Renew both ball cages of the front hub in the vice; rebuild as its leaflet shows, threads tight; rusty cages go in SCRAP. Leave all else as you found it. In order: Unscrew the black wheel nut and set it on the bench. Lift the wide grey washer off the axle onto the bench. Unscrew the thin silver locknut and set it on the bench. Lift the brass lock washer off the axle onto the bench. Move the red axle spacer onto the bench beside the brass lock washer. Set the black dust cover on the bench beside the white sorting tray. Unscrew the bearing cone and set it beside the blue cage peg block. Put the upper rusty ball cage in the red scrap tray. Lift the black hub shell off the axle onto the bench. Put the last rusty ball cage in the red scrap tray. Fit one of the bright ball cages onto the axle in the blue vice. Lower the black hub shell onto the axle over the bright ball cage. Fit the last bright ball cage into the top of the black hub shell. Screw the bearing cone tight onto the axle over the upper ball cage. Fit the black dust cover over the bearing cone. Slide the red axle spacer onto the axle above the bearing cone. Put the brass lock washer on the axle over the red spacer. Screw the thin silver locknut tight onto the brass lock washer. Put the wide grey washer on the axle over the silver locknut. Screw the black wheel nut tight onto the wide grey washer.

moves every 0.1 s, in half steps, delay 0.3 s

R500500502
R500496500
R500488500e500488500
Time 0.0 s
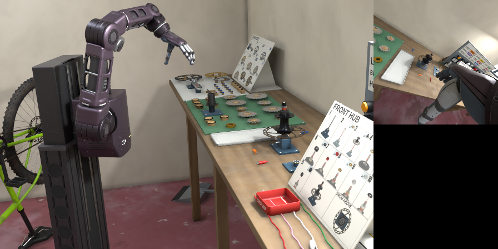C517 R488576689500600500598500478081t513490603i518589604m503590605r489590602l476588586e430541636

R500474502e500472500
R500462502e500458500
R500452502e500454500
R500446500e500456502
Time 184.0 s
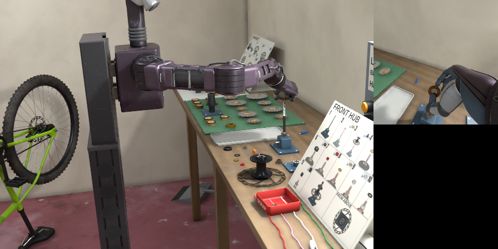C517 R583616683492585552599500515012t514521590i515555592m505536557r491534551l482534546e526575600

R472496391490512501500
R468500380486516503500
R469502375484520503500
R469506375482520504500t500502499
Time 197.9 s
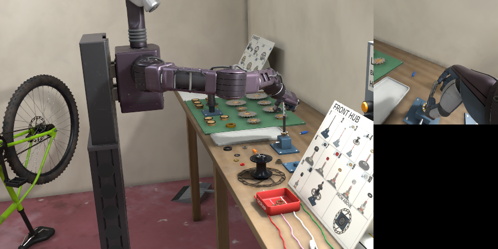C517 R584624682495589545599498516021t513516591i514563591m505536562r492534555l482533549e528579602

R499480503
hold
hold
hold
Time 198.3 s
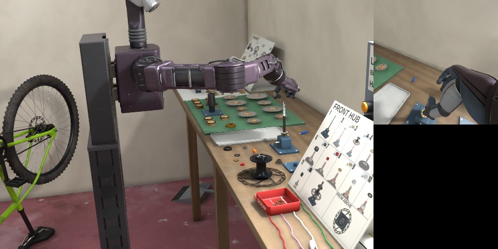C517 R584613682494589544599498516021t513516591i514563591m505536562r492534555l482533550e527573601

Ri500501502m500500501
Rt501496506i500506508m500501510r500499504l501500501
Rt501487512i501516513m499511528r499501521l501498512
Rt500478512i502521511m498537540r498523542l499509533
Rt500479506i504516505m499549532r496549542l495536540
Rt499487501m499538515r499550526l492552526
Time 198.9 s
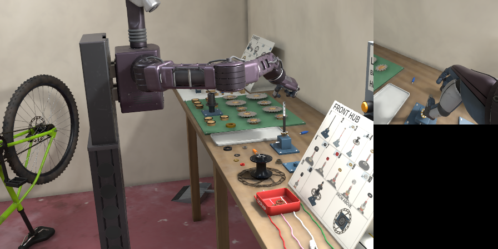C517 R584613682494589544599498516025t514514594i514567597m505536568r492533558l482533550e527573601

Rt499493499i502504499m500521502l495544506
Rm500510499r501515499l499522495
Rm500506500r500509498l501510495
R495494498l500506497
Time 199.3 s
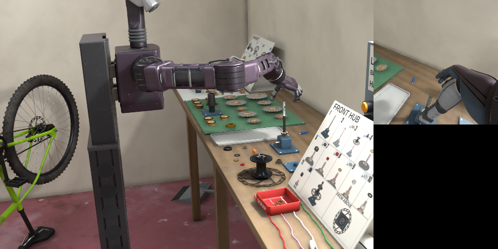C517 R584613682494589544599498516080t513492603i517586605m503582606r489578604l477572592e527573601

R492486490497498499500
R482482472497492497500r500501500
R469488447494486496500
R456496422492478494500
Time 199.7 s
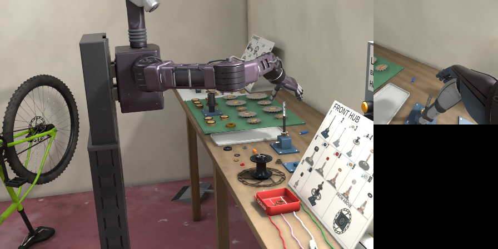C517 R583613681494589544599498516081t513489603i517589604m503590605r490590602l477587586e527573601

R447502404487472494500
R440506396484464491500e417500427
R439512392481460490500
R439518394481456490500
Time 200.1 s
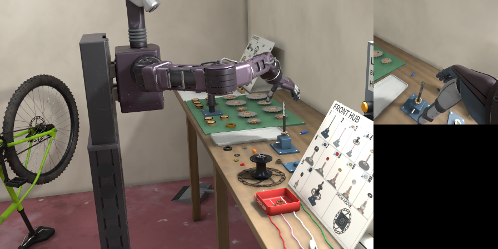C517 R577611669493592539596496528081t513489603i517589604m503590605r490590602l476588586e520572592

R440526396480456490500
R441538398480456490500
R444550403480456490500
R450564414482460491500
